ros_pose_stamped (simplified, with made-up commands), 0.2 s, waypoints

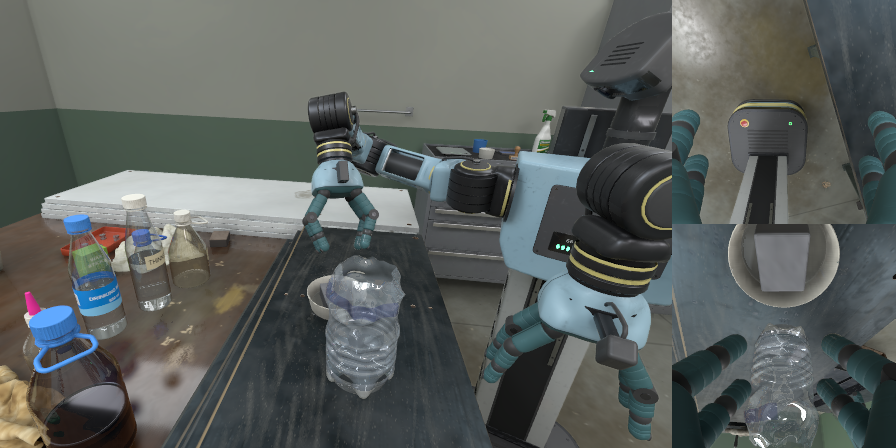R 375 -398 201, 38 33 -87, -65 76 0, 51, tips 19 -33 131, 19 34 132, -19 33 131, -19 -33 131. L 467 -85 151, 0 0 -100, 0 -100 0, 112, tips 19 66 131, 19 -66 131, -19 -66 131, -19 66 131. Camera 813 -192 440, -82 -41 -39, -46 89 4
right_pose: {position: {x: 0.3746, y: -0.3975, z: 0.2010}, orientation: {x: -0.337, y: 0.905, z: 0.090, w: 0.243}}
right_gripper: {position: 0.0509}
right_thumb: {thumb_x: 0.0187, thumb_y: -0.0332, thumb_z: 0.1315}
right_index: {index_x: 0.0186, index_y: 0.0339, index_z: 0.1315}
right_middle: {middle_x: -0.0186, middle_y: 0.0329, middle_z: 0.1314}
right_ring: {ring_x: -0.0186, ring_y: -0.0331, ring_z: 0.1311}
left_pose: {position: {x: 0.4669, y: -0.0855, z: 0.1506}, orientation: {x: -1.000, y: -0.001, z: 0.001, w: 0.001}}
left_gripper: {position: 0.1117}
left_thumb: {thumb_x: 0.0186, thumb_y: 0.0661, thumb_z: 0.1310}
left_index: {index_x: 0.0186, index_y: -0.0662, index_z: 0.1310}
left_middle: {middle_x: -0.0186, middle_y: -0.0662, middle_z: 0.1310}
left_ring: {ring_x: -0.0186, ring_y: 0.0662, ring_z: 0.1310}

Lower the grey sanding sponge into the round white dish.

right_pose: {position: {x: 0.3754, y: -0.3976, z: 0.2302}, orientation: {x: -0.337, y: 0.905, z: 0.091, w: 0.243}}
right_gripper: {position: 0.0514}
right_thumb: {thumb_x: 0.0187, thumb_y: -0.0330, thumb_z: 0.1315}
right_index: {index_x: 0.0186, index_y: 0.0344, index_z: 0.1315}
right_ring: {ring_x: -0.0186, ring_y: -0.0335, ring_z: 0.1311}
left_pose: {position: {x: 0.4670, y: -0.0855, z: 0.1506}, orientation: {x: -1.000, y: -0.001, z: 0.000, w: 0.000}}
